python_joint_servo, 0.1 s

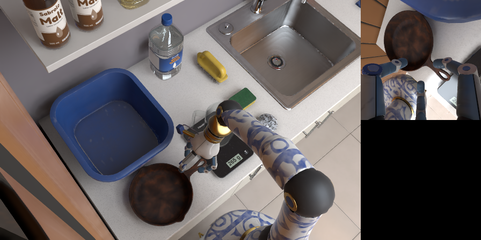R joints -3 5 -17 121 31 65 59, 403 35 121, 1 45 -89, 3 -89 -45, 59, tips 0 -39 144, 32 18 141, -31 18 141. Torso joints 519. Camera 157 349 1188, 32 -32 -89, -62 -78 6
arm.servo_j([-0.050, 0.086, -0.290, 2.103, 0.535, 1.128, 1.024])
arm.gripper.move(0.059)
arm.move_thumb(0.000, -0.039, 0.144)
arm.move_index(0.032, 0.018, 0.141)
arm.move_middle(-0.031, 0.018, 0.141)
torso.move(0.519)

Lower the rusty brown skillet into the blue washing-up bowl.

arm.servo_j([-0.040, 0.134, -0.290, 2.135, 0.579, 1.087, 0.982])
arm.gripper.move(0.063)
arm.move_thumb(0.000, -0.040, 0.142)
arm.move_index(0.035, 0.020, 0.142)
arm.move_middle(-0.034, 0.020, 0.142)
